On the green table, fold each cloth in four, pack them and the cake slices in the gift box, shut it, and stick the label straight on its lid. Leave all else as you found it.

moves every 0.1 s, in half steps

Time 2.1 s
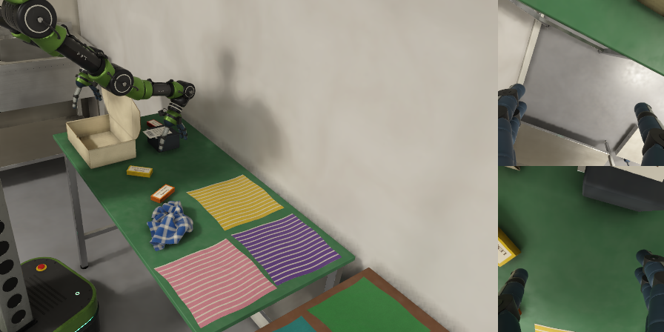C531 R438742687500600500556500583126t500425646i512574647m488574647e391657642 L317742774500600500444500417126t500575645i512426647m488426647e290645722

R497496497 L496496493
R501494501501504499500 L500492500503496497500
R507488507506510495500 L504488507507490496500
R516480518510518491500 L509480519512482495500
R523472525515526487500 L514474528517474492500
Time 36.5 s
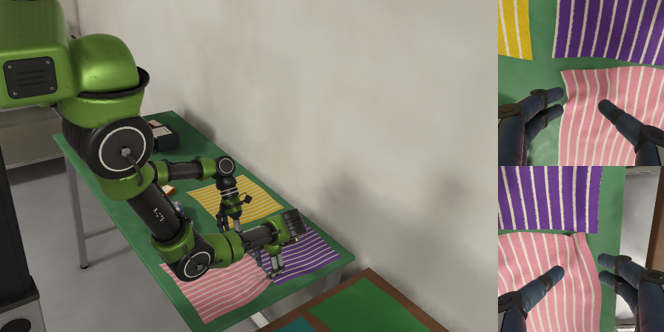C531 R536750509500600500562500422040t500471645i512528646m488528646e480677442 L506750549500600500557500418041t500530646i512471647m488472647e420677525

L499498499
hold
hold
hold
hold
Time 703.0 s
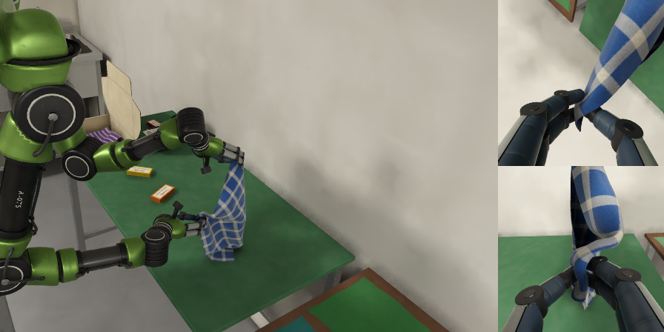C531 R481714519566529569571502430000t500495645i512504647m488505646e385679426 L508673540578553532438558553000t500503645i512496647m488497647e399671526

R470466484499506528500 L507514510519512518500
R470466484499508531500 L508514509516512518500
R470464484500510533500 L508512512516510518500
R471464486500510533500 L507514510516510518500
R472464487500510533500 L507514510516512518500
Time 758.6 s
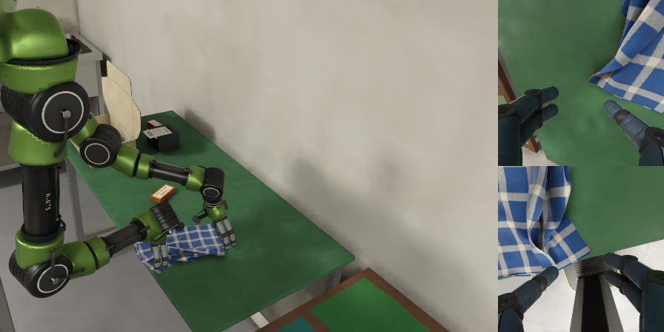C531 R449749516497600507542508410054t500464646i512535647m488535647e403683430 L502749539534590474463539584055t500536646i512465647m488465646e408665535

R466478564511504506500 L467474565508506515500
R463484569510504505500 L461484570506506513500
R463490572510504505500 L457488569506506513500
R463494572508504503500 L455494566508506515500
R463500572 L455498563509506516500
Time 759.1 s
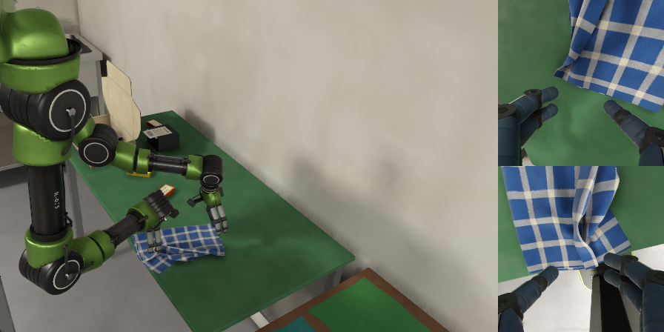C531 R442747531494599513539515409055t500464646i512535647m488535647e407684433 L494746554524595478463530588055t500537646i512465647m488465646e404668540

R464502573504502502500 L456502562509506516500
R464506573504504502500 L455508560509506516500
R466506572 L456510559508506515500
R469508561 L462510548506506513500
R475506547503502500500 L470508538507504510500
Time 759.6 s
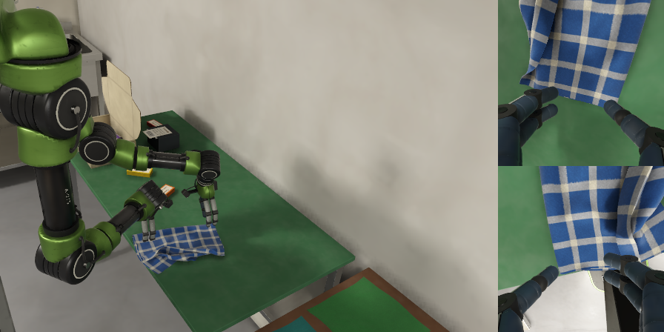C531 R435748546494599515537516409055t500464646i512535647m488535647e413685440 L485748566512598482464521591055t500537646i512465647m488465646e403668543

R485504528 L481504520
R492500512
L496500501
L499498499500500500500
R499500499
hold
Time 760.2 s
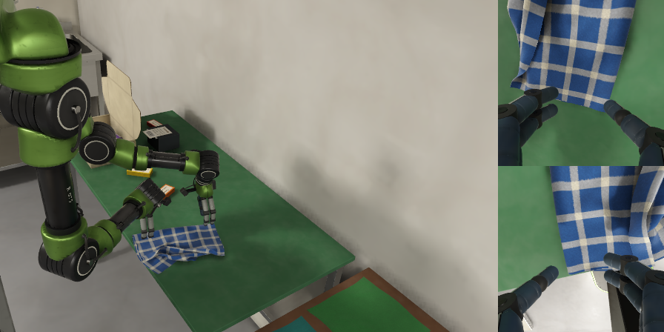C531 R434749548494598516536517408055t500464646i512535647m488535647e414685443 L484749568510598483464519591055t500537646i512465647m488465646e402668544

hold
hold
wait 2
R499504499 L497504500
R499514499e500514503 L497514500e504512502
R499526499e500528503 L497524500e504524502
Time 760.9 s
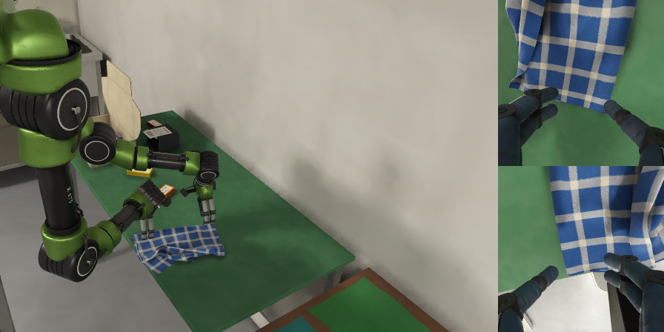C531 R434750548494599516536517408055t500464646i512535647m488535647e414685443 L484750568510598483464519591055t500537646i512465647m488465646e402669544

R499528499e501532501 L499526499e503530500
Re501522501 L499518499e503520500
hold
L497500500
hold
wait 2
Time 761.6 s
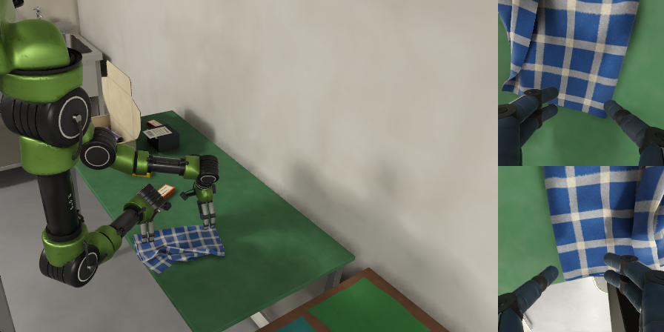C531 R434753548494598516536517408055t500464646i512535647m488535647e413689442 L484753568510598483464519591055t500537646i512465647m488465646e402673544

R499506499497500500500 L497504497504500502500
R500512497493498498500 L497512494507500505500
R500518497489496497500 L496520490512500508500
R500524497486496494500 L495526488517500509500
R500528497483496494500 L495528488518500511500
